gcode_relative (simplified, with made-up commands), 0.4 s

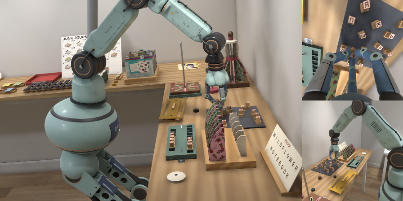R 511 -85 80, 1 7 -100, 99 -14 0, 11, tips 0 -12 147, 12 7 146, -13 6 146. Base. Camera 525 -1549 604, -18 93 -31, 98 16 -11

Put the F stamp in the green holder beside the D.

G91 G1 X-78.7 Y-60.2 Z14.1 A-0.7 B0.0 C-32.2 S0.0
